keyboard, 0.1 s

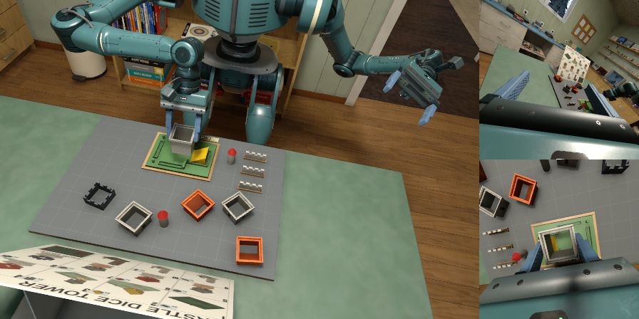R -85 599 562, -5 94 -35, -99 0 14, 59. L 462 463 590, -59 7 -81, -77 -36 53, 110. Base. Camera 1520, 8 77 63, 99 -10 0

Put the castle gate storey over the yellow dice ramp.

R> d9 f2 w1 x6
